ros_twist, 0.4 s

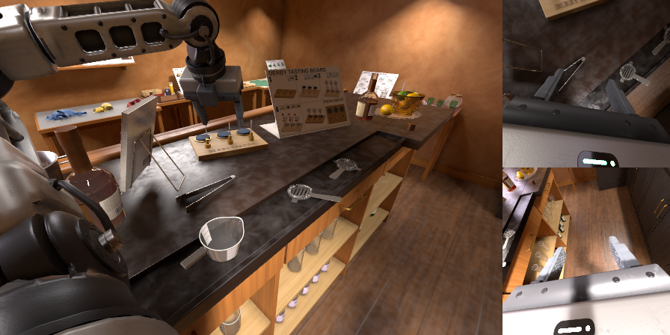R 530 -232 247, 84 12 -53, 14 -99 0, 76. L 386 483 221, 37 27 -89, 61 -79 1, 74. Base. Head 48 30. Camera 100 67 382, 58 64 -50, 74 -67 0

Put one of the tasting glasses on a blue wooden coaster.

right_twist: {linear: {x: 0.000, y: 0.000, z: 0.000}, angular: {x: 0.00, y: 0.00, z: 0.00}}
right_gripper: {position: 0.076}
left_twist: {linear: {x: 0.000, y: 0.000, z: 0.000}, angular: {x: 0.00, y: 0.00, z: 0.00}}
left_gripper: {position: 0.074}
cmd_vel: {linear: {x: -0.330, y: 0.000}, angular: {z: -0.004}}
head: {pan: 0.00, tilt: 0.00}
